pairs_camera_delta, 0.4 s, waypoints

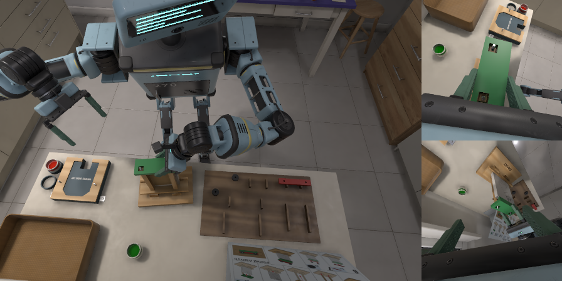R -363 -39 698, 46 69 57, 53 -72 45, 110. L -169 82 782, -64 43 63, -8 -86 50, 52. Base. Camera 973, 1 -51 -86

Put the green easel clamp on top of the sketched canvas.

R: position x=+0 y=+0 z=+0 rotation rx=+0.0 ry=+0.0 rz=+0.0 | L: position x=+0 y=+6 z=+10 grip=-10 | base forward=+0 left=+0 turn_left=+0.0
